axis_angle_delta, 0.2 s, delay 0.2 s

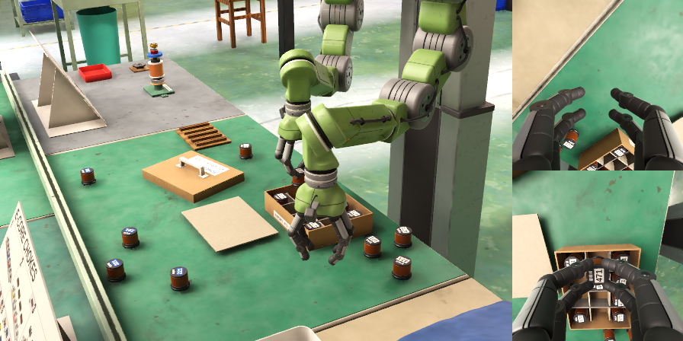R 323 27 100, 0 -1 -100, -100 2 0, 11, tips 19 -13 145, 18 14 145, -18 15 145, -18 -14 146. L 457 361 96, 0 0 -100, 71 -71 0, 37, tips 18 26 147, 18 -27 147, -18 -26 147, -18 26 146. Base. Camera 999 1290 779, -37 -83 -43, -90 43 -5

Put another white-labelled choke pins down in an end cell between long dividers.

right position: 0.0 0.3 -0.1; rotation: 0.58 -0.10 0.81 1.0; gripper: 0.0; thumb: 0.0 0.9 -0.4; index: 0.0 -1.6 -0.7; middle: 0.0 -1.6 -0.6; ring: 0.0 1.7 -0.7
left position: -0.1 0.0 0.0; index: 0.0 0.0 0.0; middle: 0.0 0.0 0.0; ring: 0.0 -0.1 0.0
base: 0.0 0.0 0.0
